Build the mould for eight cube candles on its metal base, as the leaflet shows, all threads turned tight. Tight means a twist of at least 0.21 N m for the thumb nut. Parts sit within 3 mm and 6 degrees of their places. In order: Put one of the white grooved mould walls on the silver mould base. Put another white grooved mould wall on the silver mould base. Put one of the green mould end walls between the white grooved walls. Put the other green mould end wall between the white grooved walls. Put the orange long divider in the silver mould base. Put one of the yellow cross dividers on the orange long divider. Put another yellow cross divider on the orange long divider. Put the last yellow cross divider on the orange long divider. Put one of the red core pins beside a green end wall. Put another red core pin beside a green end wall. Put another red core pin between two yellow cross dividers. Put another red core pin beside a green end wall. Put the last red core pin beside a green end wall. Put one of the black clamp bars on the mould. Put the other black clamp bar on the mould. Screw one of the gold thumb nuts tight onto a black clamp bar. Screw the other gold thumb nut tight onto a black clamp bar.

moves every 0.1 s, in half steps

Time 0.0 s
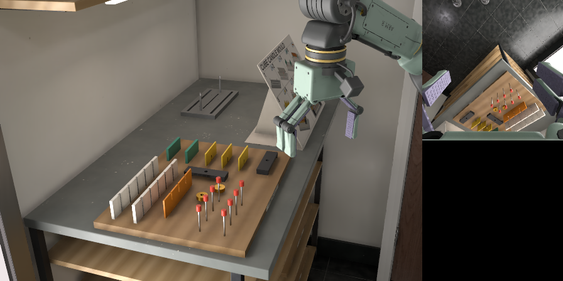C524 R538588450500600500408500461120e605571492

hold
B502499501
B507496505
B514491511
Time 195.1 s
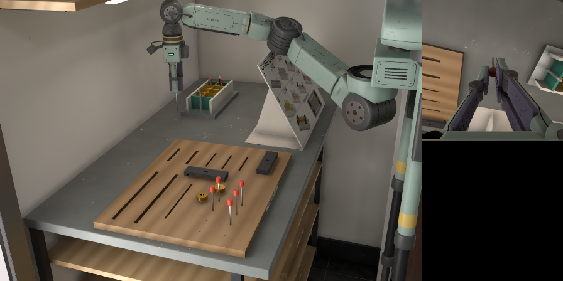C524 R464626654500600500514500599009e552586649

B516462441
B515466446
B513471453
B511476461
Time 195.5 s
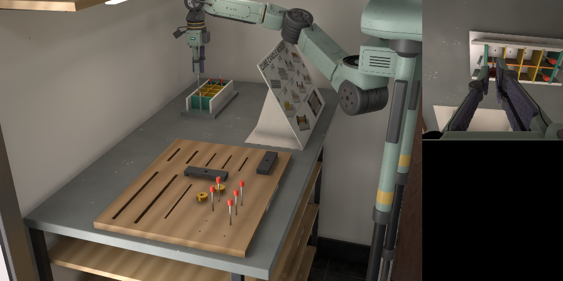C524 R480626697500600499529501596009e568586682

B508482471
B506487481
B503494491
hold
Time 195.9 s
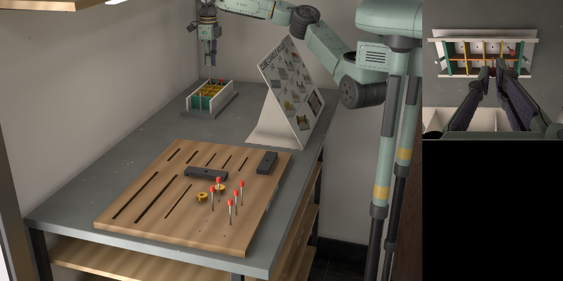C524 R491626719500600499536501593009e575586694

hold
hold
hold
hold
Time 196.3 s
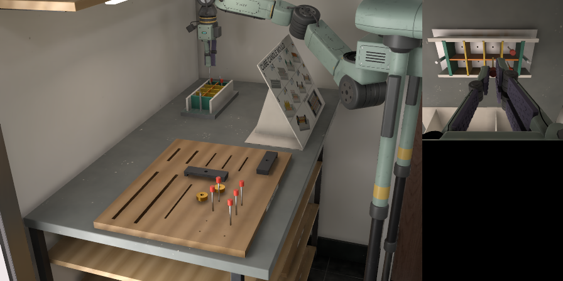C524 R490626718500600500536500593009e575586693

Re502488495
Re502474487
Re501466481
Re500464479
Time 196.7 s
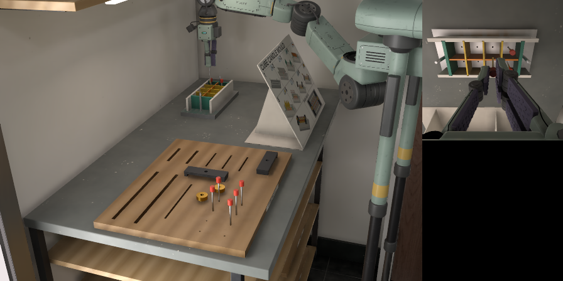C524 R490626718500600500536500593009e575582691

Re498464479
Re498472483
hold
hold
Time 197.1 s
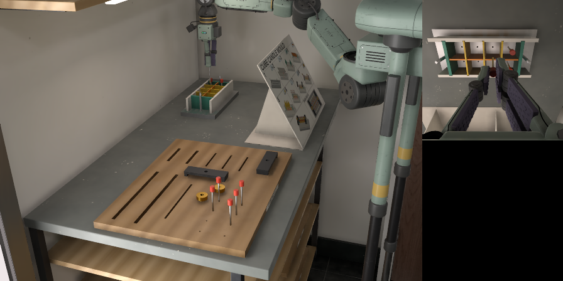C524 R490626718500600500536500593009e575576688

R500500500
hold
hold
R489512506
R481526510e477536512
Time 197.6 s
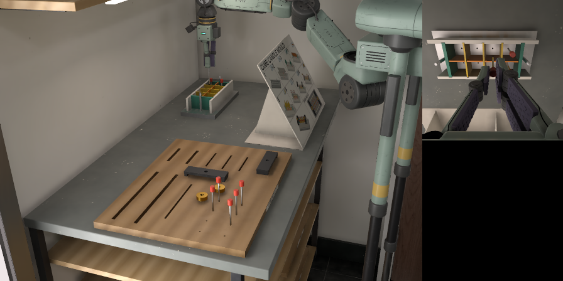C524 R490627718500600500536500593009e574577688

R484544508e486550525
R493554504e504548529
R500544500500500500500e508538523
R502530499e506526515
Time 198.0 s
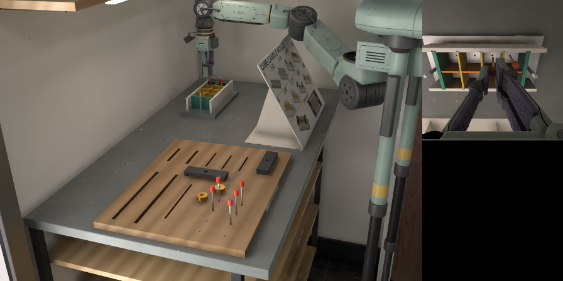C524 R487637719500600500536500593009e573587693

R500514500
hold
hold
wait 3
R499500498
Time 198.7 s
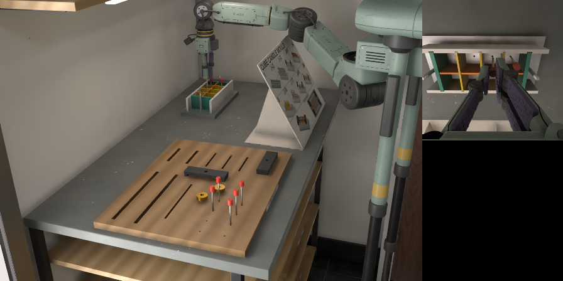C524 R487638719500600500536500593009e573588694

hold
hold
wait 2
R500504500501500497500
R499506498
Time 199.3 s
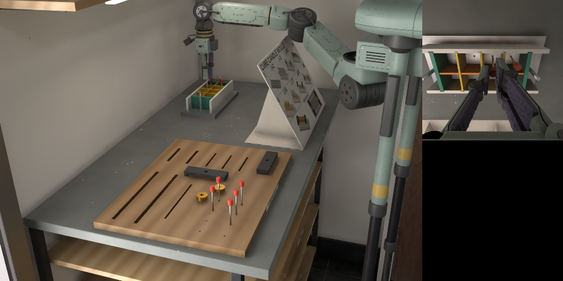C524 R487639719501600500536500593009e573588693

R499510498
R500510500
R501510502
R500510500
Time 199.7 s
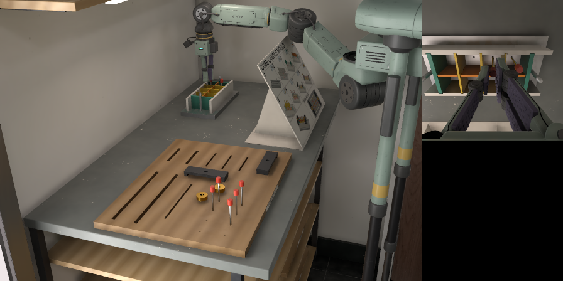C524 R487641719501600500536500593009e573589694

R500512500
R500510500
R500510500
R500510500
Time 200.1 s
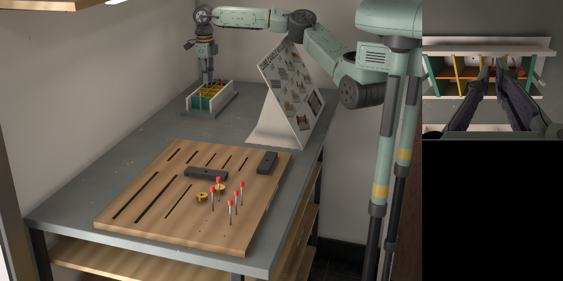C524 R487643719501600500536500593009e573590694

R500510500
R500508500
hold
hold
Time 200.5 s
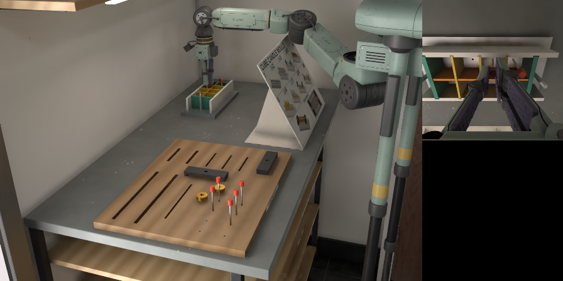C524 R487644719501600500536499593009e573591695

hold
R500502500500500500511
hold
hold
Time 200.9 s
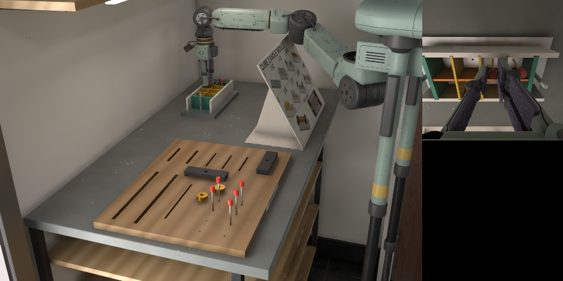C524 R487645719501600500536499593019e573591695

hold
hold
hold
hold
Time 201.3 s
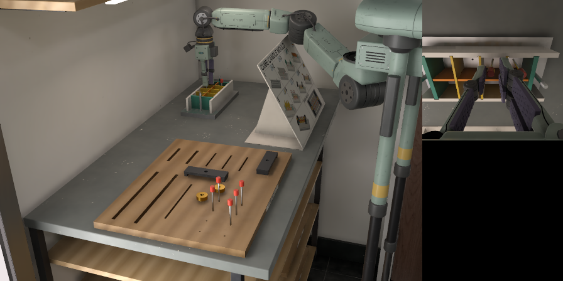C524 R487645719501600500536500593020e573591695

hold
R500482500
R500466500
R500462500
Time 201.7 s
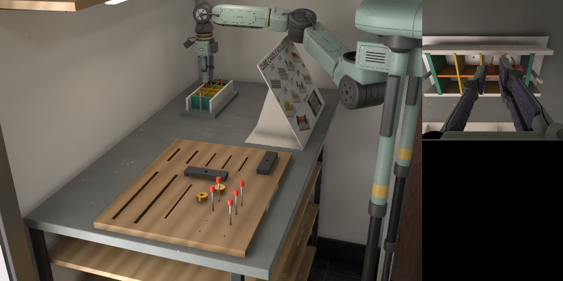C524 R487640719501600500536499593020e573589694

R500470500
R500484500
hold
hold
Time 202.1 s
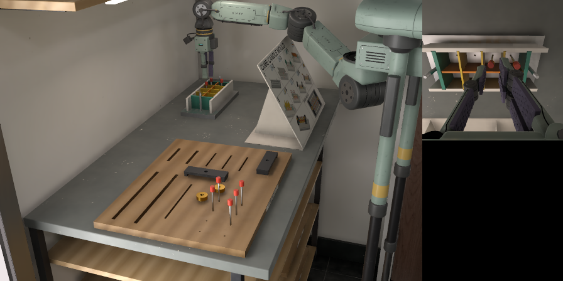C524 R487637719501600500536500593020e572588693

hold
hold
Re500482491
Re498468483
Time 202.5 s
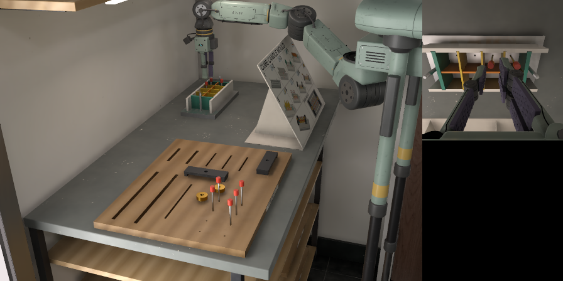C524 R487637719501600500536499593020e572586692

Re496466480
Re494468480
Re493468479
hold
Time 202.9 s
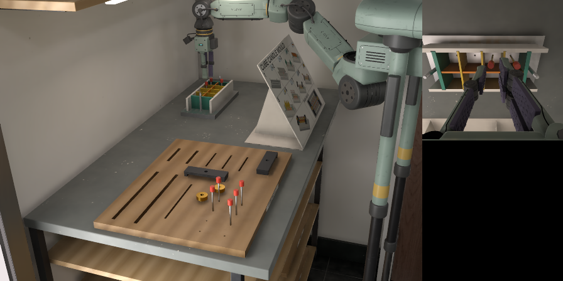C524 R487637719501600500536499593020e571579688

hold
hold
B499501502
B496505509
B491510520
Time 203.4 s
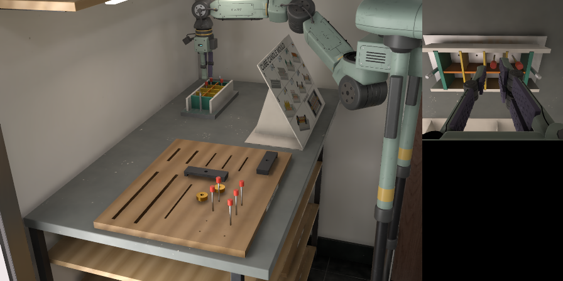C524 R486637717501600500535500594020e570579686

B485515532
B480520543
B475524551
B471528559
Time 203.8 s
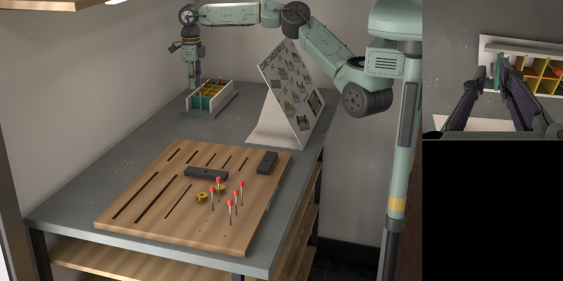C524 R474637683501600500523500597020e561579663

B468530565
B466532571
B464533575
B465533574
